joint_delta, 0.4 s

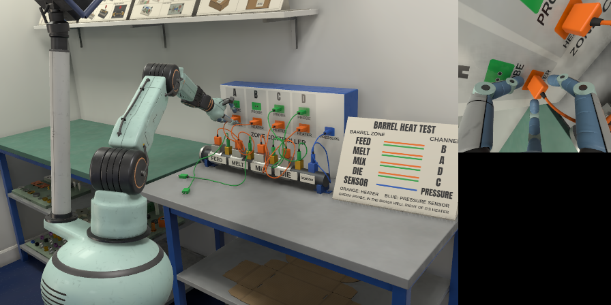R joints -29 46 61 -78 30 -90, 753 304 997, 86 -3 -52, -51 4 -86, 47, tips 0 -29 146, 28 16 146, -29 16 146. Torso joints 215. Base. Camera -675 -977 1443, 70 65 -30, 66 -75 -7

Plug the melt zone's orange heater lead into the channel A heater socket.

R493473537484504521511t500484503i501500500m500500500 B500500500
